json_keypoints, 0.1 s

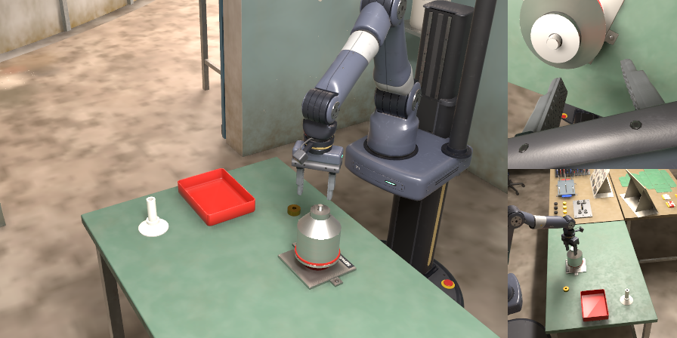R 542 107 181, 0 0 -100, 49 -87 0, 61. Camera 1508 890 990, -60 -61 -52, -72 70 0
{"arm": {"points": [541.0, 107.3, 301.2, 521.9, 142.5, 181.1, 561.2, 71.9, 181.4]}}

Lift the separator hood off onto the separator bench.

{"arm": {"points": [560.7, 136.4, 310.8, 546.3, 174.6, 191.0, 575.9, 99.4, 190.7]}}
